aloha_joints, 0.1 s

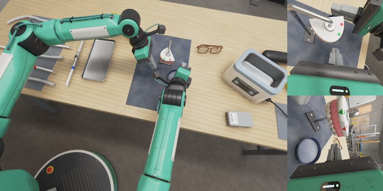R joints 94 -17 -102 34 -95 17 -68, 844 292 894, 67 66 -34, 29 20 94, 1. L joints 100 54 -90 79 108 -72 -6, 725 345 893, 31 -40 -86, -53 -83 19, 0. Torso joints 410. Camera 527 34 1461, 17 33 -93, 91 -41 2
[1.747, 0.943, -1.563, 1.374, 1.884, -1.263, -0.105, 0.00, 1.639, -0.289, -1.778, 0.596, -1.650, 0.288, -1.185, 0.01, 0.410]

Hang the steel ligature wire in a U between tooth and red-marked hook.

[1.700, 0.985, -1.539, 1.423, 1.876, -1.144, -0.120, 0.00, 1.623, -0.296, -1.726, 0.577, -1.571, 0.356, -1.219, 0.03, 0.410]
